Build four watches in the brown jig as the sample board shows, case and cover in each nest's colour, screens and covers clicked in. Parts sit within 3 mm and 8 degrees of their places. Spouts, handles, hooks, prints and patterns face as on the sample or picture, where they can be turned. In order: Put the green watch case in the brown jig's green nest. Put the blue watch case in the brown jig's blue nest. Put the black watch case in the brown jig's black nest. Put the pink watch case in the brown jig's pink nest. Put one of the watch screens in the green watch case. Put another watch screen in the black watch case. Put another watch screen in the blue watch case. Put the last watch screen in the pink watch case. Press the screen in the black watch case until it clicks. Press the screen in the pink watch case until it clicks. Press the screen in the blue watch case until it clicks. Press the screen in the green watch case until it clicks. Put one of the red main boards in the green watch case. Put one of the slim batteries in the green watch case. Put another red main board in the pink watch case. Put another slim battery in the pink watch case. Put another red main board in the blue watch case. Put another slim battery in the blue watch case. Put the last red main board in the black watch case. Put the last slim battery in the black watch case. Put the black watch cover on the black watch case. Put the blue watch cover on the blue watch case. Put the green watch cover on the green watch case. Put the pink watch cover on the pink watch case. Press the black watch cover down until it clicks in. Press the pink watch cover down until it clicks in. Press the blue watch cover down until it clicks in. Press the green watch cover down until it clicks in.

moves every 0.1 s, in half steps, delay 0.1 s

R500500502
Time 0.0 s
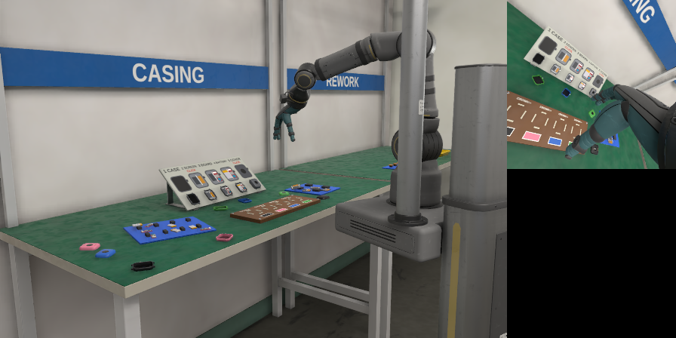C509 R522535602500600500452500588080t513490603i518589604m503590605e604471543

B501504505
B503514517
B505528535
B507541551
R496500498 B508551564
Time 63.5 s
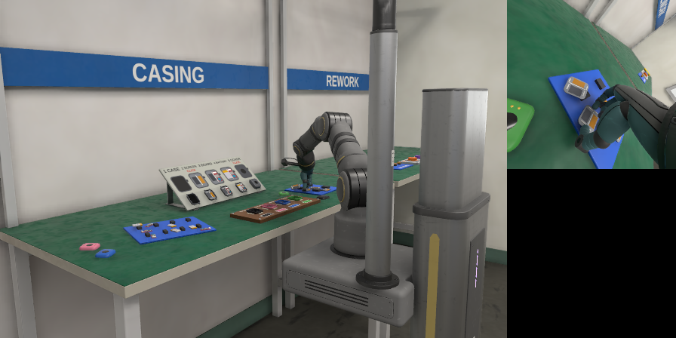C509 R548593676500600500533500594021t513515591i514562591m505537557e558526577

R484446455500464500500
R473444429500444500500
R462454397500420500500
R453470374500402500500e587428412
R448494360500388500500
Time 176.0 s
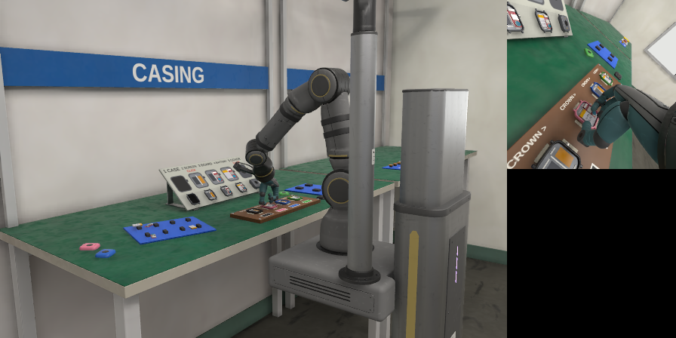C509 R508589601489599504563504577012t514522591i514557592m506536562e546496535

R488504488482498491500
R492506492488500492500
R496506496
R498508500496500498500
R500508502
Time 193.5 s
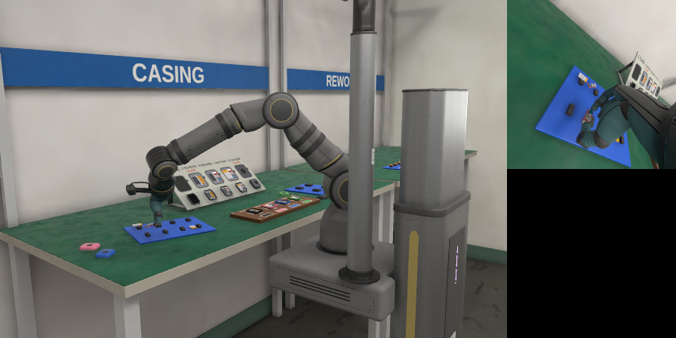C509 R432586539500600500476500597015t514520591i514558592m506536558e513511524

R600444586500578500500
R614460600500590498500
R620476605500594498500
R624490607500598498500
R624496607500598498500
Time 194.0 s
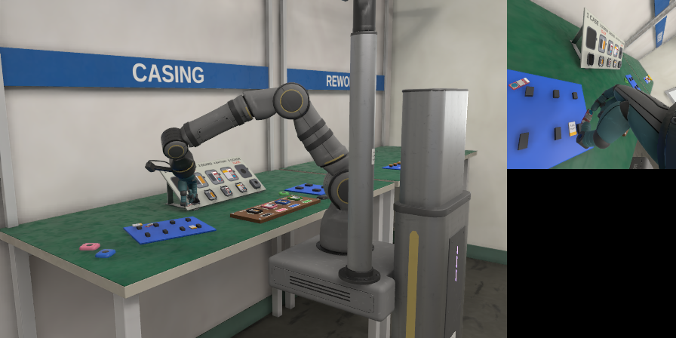C509 R453578557499600500531500595015t514520591i514558592m506536558e521505528

R624498607500598498500
R624500607500598498500
R624500607500598500500
R624500607500598500500
R624500607500598500500
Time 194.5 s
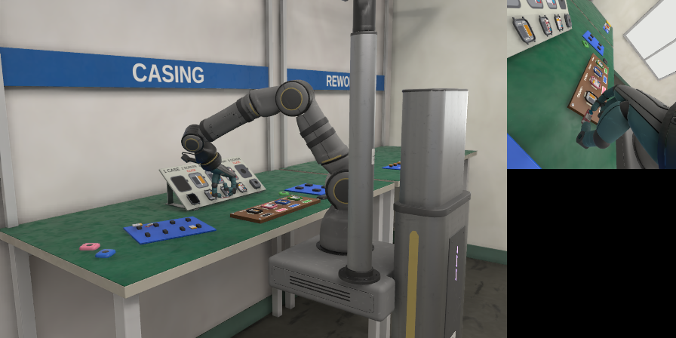C509 R480577581499600500588501547015t514520591i514558592m506536558e525503536

R624504607500598498500
R624512607500598498500
R624520605500596498500
R622528605500594498500
R616536599500592500500
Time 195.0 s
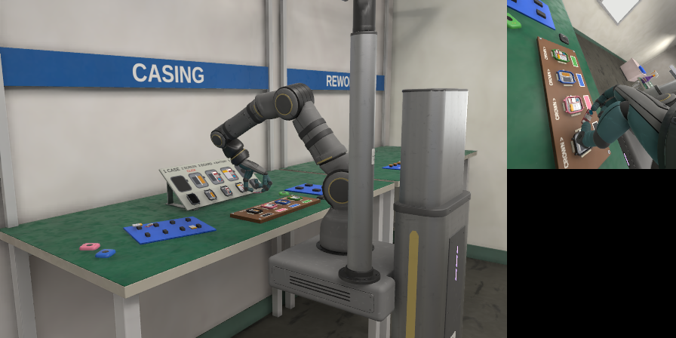C509 R505580603500600500598500480015t514520591i514558592m506536558e524507548

R604540590502582500500
R587540575502568500500e507544578
R564532555500548500500e508536562
R543522536500532500500
R525512519500518500500
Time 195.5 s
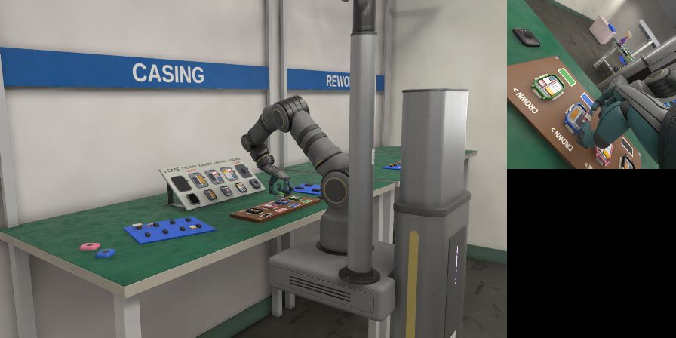C509 R521587618500600500580500440015t514520591i514558592m506536558e524514561

hold
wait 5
R498500500
hold
hold
hold
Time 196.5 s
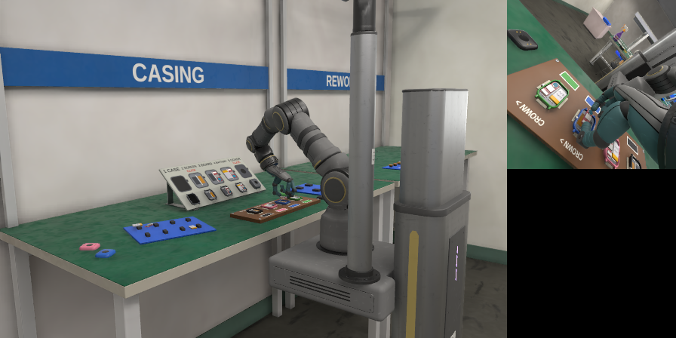C509 R523588619500600500577500436015t514520591i514558592m506536558e524516564

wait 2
R500506500506500496500
R498512500510500492500t501501500
R498514500512502492500
R500514502
R500510502
hold
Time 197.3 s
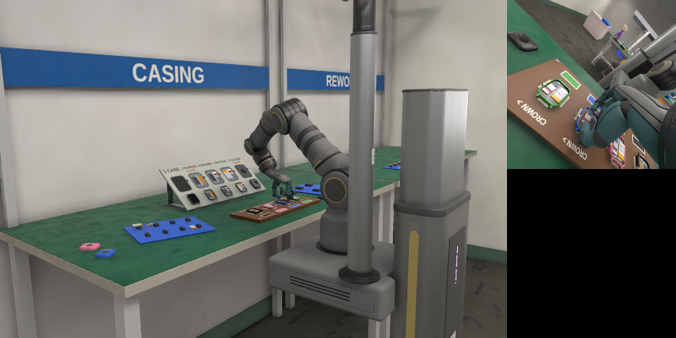C509 R522590619504600505576501435015t515519591i514557592m506536558e523516563

R500504500
hold
hold
hold
R500498502
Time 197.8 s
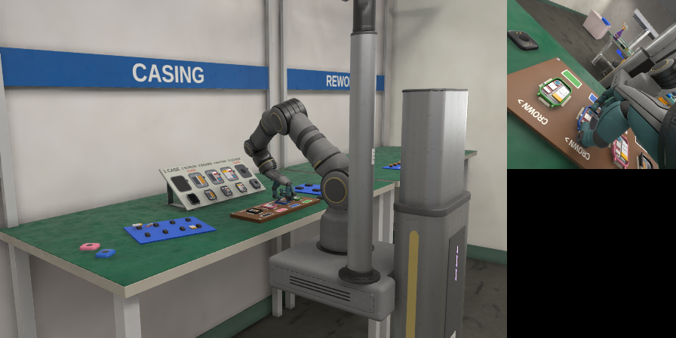C509 R522591619504600506576501435015t515519591i514557592m506536558e523517563

hold
hold
R502500502
hold
hold
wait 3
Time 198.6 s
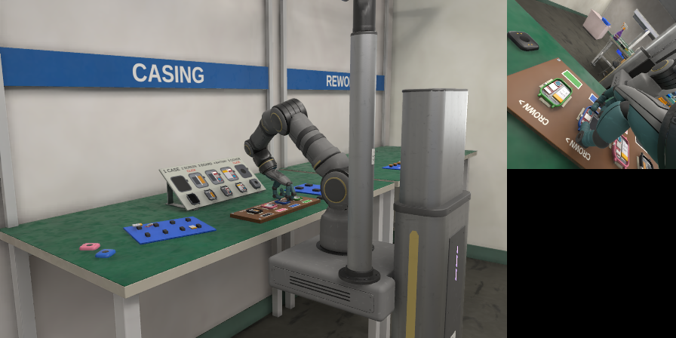C509 R523591620504600506576501435015t515519591i514557592m506536558e523517563

hold
Rt499502498
hold
R500500500
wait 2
Rt500501500i500498500
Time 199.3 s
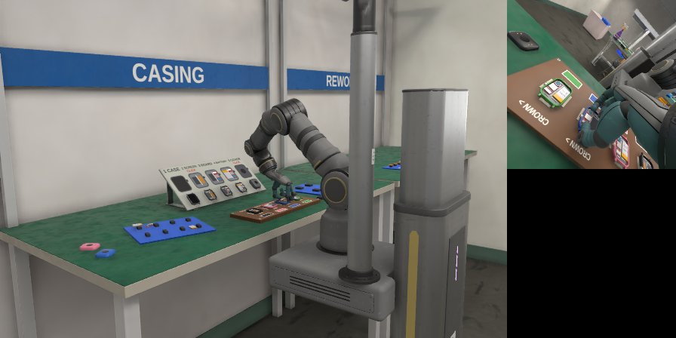C509 R523591620504600506576501435015t514520590i514558592m506536558e523517563

Rt500500501i500499500
Rt500499500i500501500
Rt500498500i500502500
Rt500497500i500503500
Rt500496500i500504500
